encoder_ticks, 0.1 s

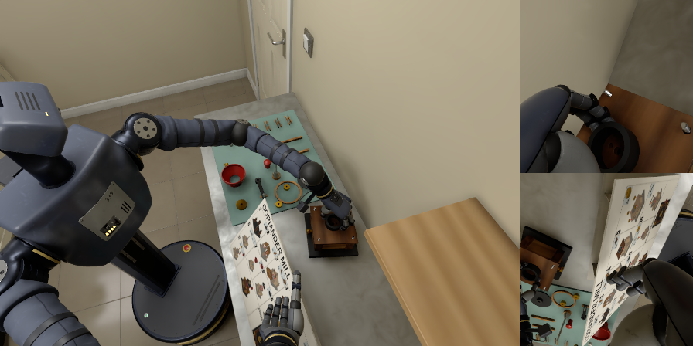R joints 89 14 -61 49 -72 97 -62, 623 8 374, -24 94 -24, 1 -25 -97, 96, tips 15 -12 123, 21 106 124, 4 106 125, -13 107 122, -28 104 102. L joints 48 46 -43 81 49 -63 18, 654 330 111, 0 1 -100, -99 10 0, 48, tips 15 -13 125, 24 -76 126, 6 -76 125, -10 -43 56, -22 -42 50. Torso joints 761. Base. Camera 660 -136 1019, -29 50 -82, 91 41 -7
3057,2209,1349,2609,1228,3155,1341,96,15,-12,123,21,106,124,4,106,125,-13,107,122,-28,104,102,2597,2569,1553,2974,2609,1335,2250,48,15,-13,125,24,-76,126,6,-76,125,-10,-43,56,-22,-42,50,761,0,0,2048

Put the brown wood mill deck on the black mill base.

3057,2209,1349,2608,1228,3155,1341,96,15,-12,123,21,106,124,4,106,125,-13,107,122,-28,104,102,2597,2569,1553,2973,2609,1336,2250,54,15,-9,125,24,-80,126,6,-79,126,-10,-43,56,-21,-42,51,761,0,0,2048
